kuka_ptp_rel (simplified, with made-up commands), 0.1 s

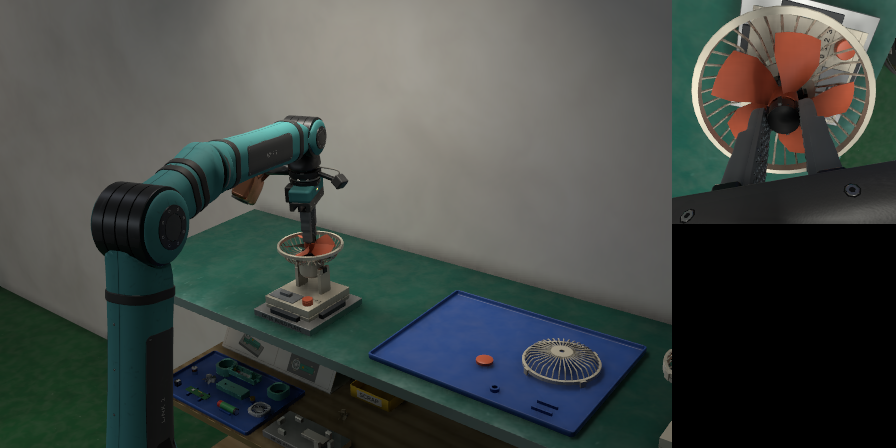R joints -27 8 89 0 83 -100, 656 311 182, 0 0 -100, -80 -60 0, 24. Camera -291 -1006 863, 57 73 -38, 78 -63 -5

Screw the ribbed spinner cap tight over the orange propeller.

PTP_REL {A1 0.00, A2 0.02, A3 -0.02, A4 0.01, A5 0.04, A6 11.75}
GRIP(12.3)
